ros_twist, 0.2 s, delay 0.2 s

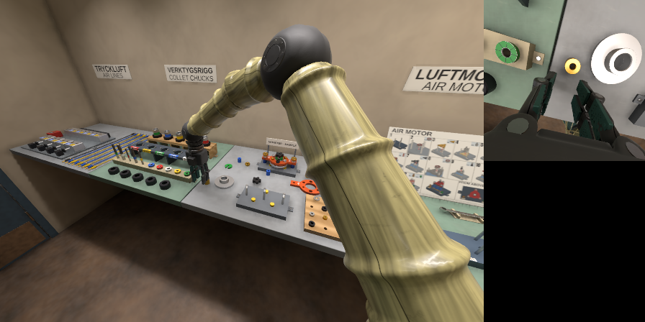R 786 166 64, 0 0 -100, -39 -92 1, 40. Base. Head -2 31. Camera 140 -3 535, 86 -4 -51, -4 -100 0

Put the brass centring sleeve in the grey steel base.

twist: {linear: {x: 0.061, y: -0.029, z: -0.034}, angular: {x: 0.00, y: 0.00, z: 0.00}}
gripper: {position: 0.040}
cmd_vel: {linear: {x: 0.000, y: 0.000}, angular: {z: 0.00}}
head: {pan: 0.00, tilt: 0.00}
